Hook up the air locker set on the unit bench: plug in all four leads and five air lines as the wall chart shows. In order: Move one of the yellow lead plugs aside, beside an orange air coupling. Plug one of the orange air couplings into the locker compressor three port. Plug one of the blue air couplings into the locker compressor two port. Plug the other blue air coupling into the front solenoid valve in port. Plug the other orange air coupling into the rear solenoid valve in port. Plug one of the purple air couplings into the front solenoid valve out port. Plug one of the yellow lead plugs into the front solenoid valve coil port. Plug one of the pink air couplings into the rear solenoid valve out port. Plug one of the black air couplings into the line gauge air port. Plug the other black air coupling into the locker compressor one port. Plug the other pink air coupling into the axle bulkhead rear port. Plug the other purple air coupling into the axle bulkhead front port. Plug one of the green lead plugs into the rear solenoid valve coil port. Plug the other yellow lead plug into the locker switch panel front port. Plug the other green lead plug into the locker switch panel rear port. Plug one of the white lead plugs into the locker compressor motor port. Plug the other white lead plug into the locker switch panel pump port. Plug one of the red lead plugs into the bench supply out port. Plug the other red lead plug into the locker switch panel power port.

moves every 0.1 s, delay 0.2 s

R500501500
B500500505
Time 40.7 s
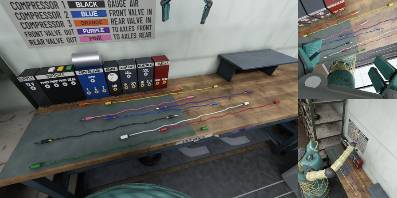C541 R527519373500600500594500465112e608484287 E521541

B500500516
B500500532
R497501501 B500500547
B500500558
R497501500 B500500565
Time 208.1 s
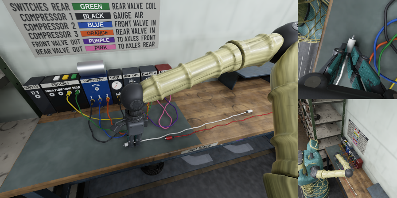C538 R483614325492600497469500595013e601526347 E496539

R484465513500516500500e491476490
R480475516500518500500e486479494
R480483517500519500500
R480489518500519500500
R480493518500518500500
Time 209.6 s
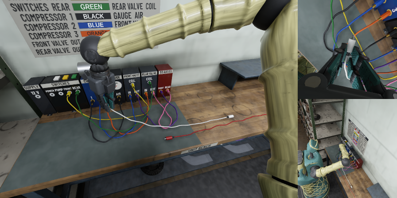C538 R453587351493600505561500579013e575501341 E496539

R479495517501518500500e476491496
R479496517501519500500e476493497
R480496518501518500500
R480498519500518501500
R482506521500518501500
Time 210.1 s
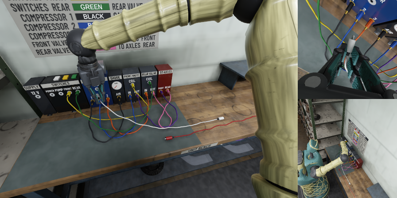C538 R441584360496600507585500552013e560497339 E496539

R485513524501516500500e477504502
R490516521501512500500
R495515514500507500500
R499509506
hold
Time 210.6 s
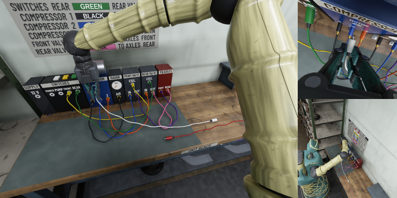C538 R434588371498600508596500527013e548498339 E496539

hold
hold
R498501503
R496501507
R496501508
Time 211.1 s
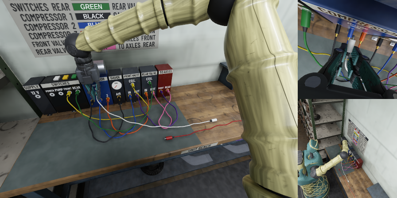C538 R433589372498600508597500526013e546499340 E496539

R497501508
R499500507
R500501505
R498501506501500500500
R497501507e499502502
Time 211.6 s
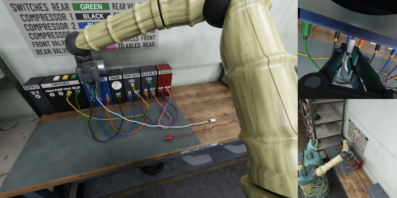C538 R432589376498600507597500526013e544500341 E496539

R497501509502500501500
R497502511
R497502510502500501500
hold
hold
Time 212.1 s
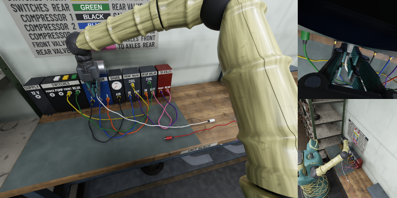C538 R431590379498600507597500525013e543502343 E496539

hold
R499501504501500501500
R499501502501500501513
R499501501
R499501501501500500500
hold
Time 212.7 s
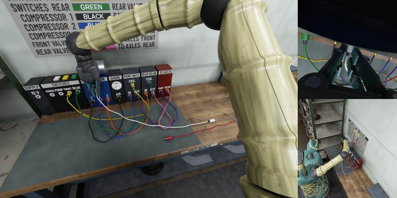C538 R431589378498600508597500525017e544501342 E496539

R501500499
R502493497
R502484494500502500500
R508472489500505500500e511484488
R516465485500508500503e520479484
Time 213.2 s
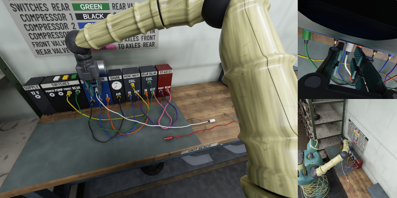C538 R431588378498600508597500525026e544500341 E496539

R533477486500512500500e530479483
R546495489500515500503e539482484
R552507493499515500500e542486485
R553511494499515500503e542488485
R553513493500516500500e541490485
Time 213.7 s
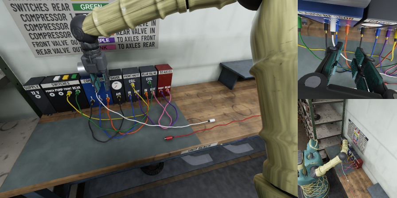C538 R448577371499600509600500504031e557490334 E496539

R553513493500516499500e540492484
R553513493499515499500e539493483
R553512494499515500505e539494481
R553512494500515500500e539495480
R553513493500515499500e538496480
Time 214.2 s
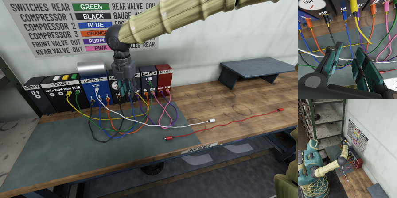C538 R474582369501600508597501478034e580486326 E496539

R551512493499515499500e536497480
R552512493499515499505e537499478
R552512493500515499500e537500477
R552513493500515499500e536502477
R552513494500516499500e536503476
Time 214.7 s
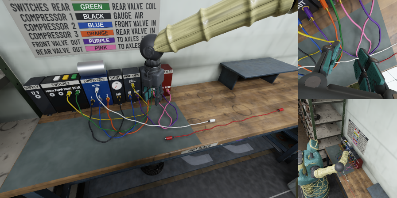C538 R503589365503600507587501451044e602484315 E496539

R552512494500516499505e535504475
R553512494500515499500e535506474
R552512493500515499500e535508473
R552512494500515499500e534509472
R552512494500515499505e534510471
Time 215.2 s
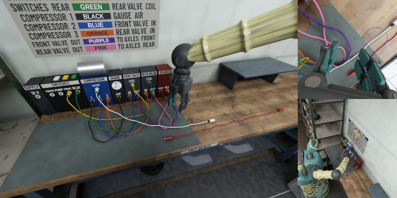C538 R532595362505600506569501428049e622488302 E496539

R553512493500515499500e533512471
R552513494500516499500e532513471
R547516495500516499500e526513475
R539519495499516499500e519511481
R524518497499513499500e509505491
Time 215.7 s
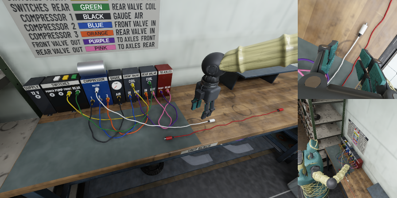C538 R561602359506600504545501411054e642495288 E496539

R510514500500509499500e500499500
R503508501500505498500e497497502
hold
hold
hold
